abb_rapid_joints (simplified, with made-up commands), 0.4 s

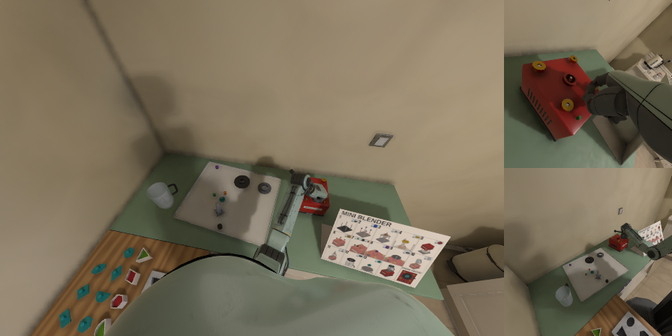R joints 55 20 85 -28 -81 50, 358 -544 143, 0 0 -100, -29 -96 0, 0, tips 42 93 114, 36 127 147, 7 48 77, -13 45 71. Torso joints 826. Base. Head -29 49. Camera 99 -35 953, 57 -31 -76, -48 -88 0
MoveAbsJ [55.2,20.1,84.8,-28.4,-81.0,49.9], v10, fine, tool0;
g_MoveTo 0.0;
Set_thumb [41.7,93.1,113.7];
Set_index [35.6,127.2,146.9];
Set_middle [6.9,48.4,77.4];
Set_ring [-13.1,45.1,70.9];
Set_torso [825.7];
Set_base [0.0,0.0,0.0];
Set_head [-28.6,49.3];

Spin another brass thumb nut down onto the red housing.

MoveAbsJ [58.9,18.3,87.5,-26.8,-80.1,46.1], v100, fine, tool0;
Set_thumb [41.7,93.1,113.6];
Set_index [36.8,131.8,145.3];
Set_middle [6.9,48.4,77.0];
Set_ring [-13.2,45.5,70.7];
